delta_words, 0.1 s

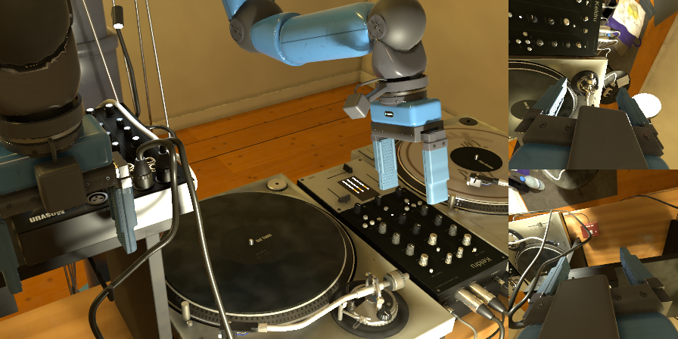R -172 338 403, 0 100 0, -86 0 -51, 94. L 215 441 664, 14 94 -31, 41 -34 -85, 94. Camera 698, -1 53 85, 100 1 0

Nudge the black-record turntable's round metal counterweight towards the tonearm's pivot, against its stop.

done
